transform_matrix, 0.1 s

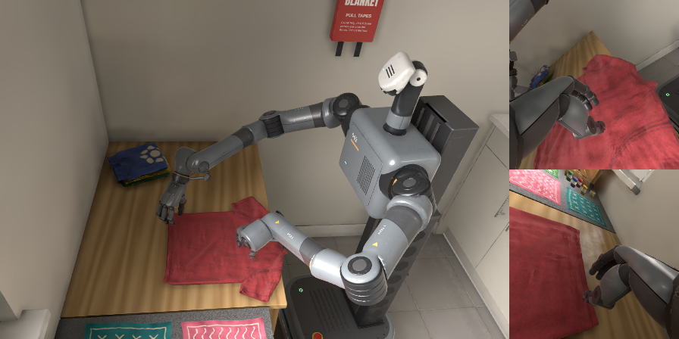R 702 -158 76, 0 1 -100, 68 74 1, 34, tips 17 22 123, 26 72 125, 6 72 124, -15 72 121. L 466 28 76, -2 1 -100, 0 100 1, 34, tips 17 -21 123, 26 -72 125, 6 -72 125, -15 -72 121. Base. Camera 720 843 1156, -22 -73 -65, -97 22 8
right matrix: -0.737 0.675 -0.001 0.702 0.675 0.737 0.013 -0.158 0.009 0.008 -1.000 0.076; gripper: 0.034; thumb: 0.017 0.022 0.123; index: 0.026 0.072 0.125; middle: 0.006 0.072 0.124; ring: -0.015 0.072 0.121
left matrix: -1.000 0.001 -0.016 0.466 0.001 1.000 0.006 0.028 0.016 0.006 -1.000 0.076; gripper: 0.034; thumb: 0.017 -0.021 0.123; index: 0.026 -0.072 0.125; middle: 0.006 -0.072 0.125; ring: -0.015 -0.072 0.121
base: 0.000 0.000 0.000

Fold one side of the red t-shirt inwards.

right matrix: -0.738 0.675 -0.001 0.703 0.675 0.738 0.009 -0.155 0.007 0.006 -1.000 0.076; thumb: 0.017 0.021 0.123; ring: -0.014 0.072 0.121
left matrix: -1.000 0.000 -0.016 0.466 0.000 1.000 0.003 0.030 0.016 0.003 -1.000 0.076; thumb: 0.017 -0.021 0.124
base: 0.000 0.000 0.100
